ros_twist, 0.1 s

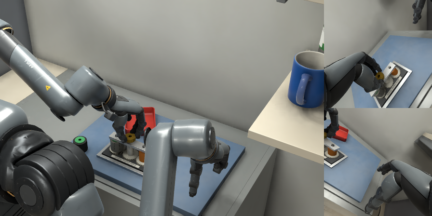R 435 -336 121, 0 0 -100, 100 -6 0, 96, tips 17 -13 122, 29 106 123, 6 107 125, -13 40 67. L 495 -95 105, 0 -1 -100, -92 38 0, 20, tips 17 -29 123, 25 -66 125, 6 -65 124, -13 -42 57. Camera -315 -601 885, 72 37 -59, 46 -89 1

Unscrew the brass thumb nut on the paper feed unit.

right_twist: {linear: {x: 0.000, y: 0.000, z: 0.000}, angular: {x: 0.00, y: 0.00, z: 0.00}}
right_gripper: {position: 0.096}
right_thumb: {thumb_x: 0.000, thumb_y: 0.000, thumb_z: 0.000}
right_index: {index_x: 0.000, index_y: 0.000, index_z: 0.000}
right_middle: {middle_x: 0.000, middle_y: 0.000, middle_z: 0.000}
right_ring: {ring_x: 0.000, ring_y: 0.000, ring_z: 0.000}
left_twist: {linear: {x: 0.003, y: -0.005, z: 0.002}, angular: {x: 0.00, y: 0.00, z: 2.22}}
left_gripper: {position: 0.005}
left_thumb: {thumb_x: 0.000, thumb_y: 0.000, thumb_z: 0.000}
left_index: {index_x: 0.000, index_y: 0.000, index_z: 0.000}
left_middle: {middle_x: 0.000, middle_y: 0.000, middle_z: 0.000}
left_ring: {ring_x: 0.000, ring_y: 0.000, ring_z: 0.000}
